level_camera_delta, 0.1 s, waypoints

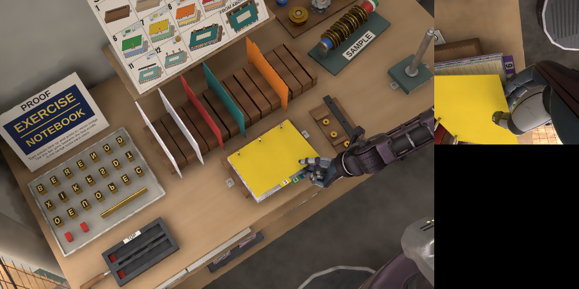R 109 1330 478, -93 23 28, 15 95 -27, 12, tips 13 27 104, 21 51 105, 6 52 105, -8 35 49, -19 34 45. Base. Camera 1413, -8 92 38, 100 9 0

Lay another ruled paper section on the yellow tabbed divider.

R515500485500500501503t500499500i499500500m499501500r500499504l500500503 B500500500
